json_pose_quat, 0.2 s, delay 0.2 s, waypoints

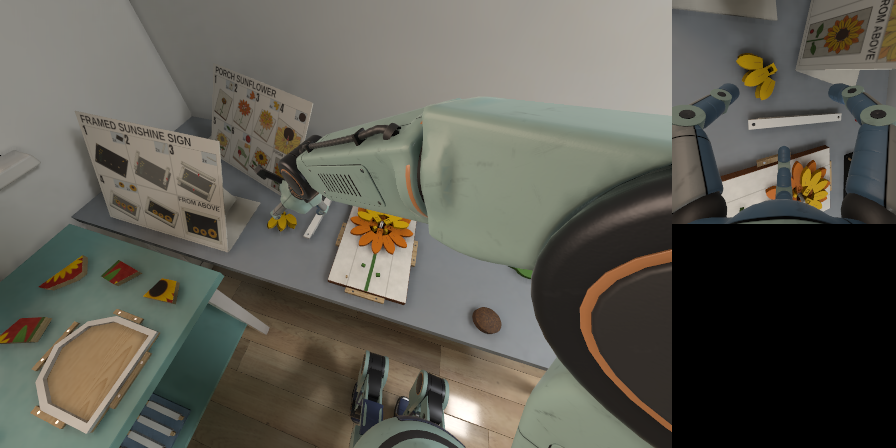R 384 449 121, 35 38 -86, 85 -52 11, 109, tips 0 -63 147, 54 31 147, -54 31 147. Base. Camera 58 232 574, 53 18 -83, 32 -95 0
{"arm": {"position": [0.384, 0.449, 0.121], "rotation": [0.079, -0.834, -0.483, -0.253], "gripper": 0.109, "thumb": [0.000, -0.063, 0.147], "index": [0.054, 0.031, 0.147], "middle": [-0.054, 0.031, 0.147]}, "base": [0.000, 0.000, 0.000]}

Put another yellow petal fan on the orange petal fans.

{"arm": {"position": [0.387, 0.503, 0.091], "rotation": [0.015, -0.866, -0.474, -0.157], "thumb": [0.000, -0.064, 0.147]}}
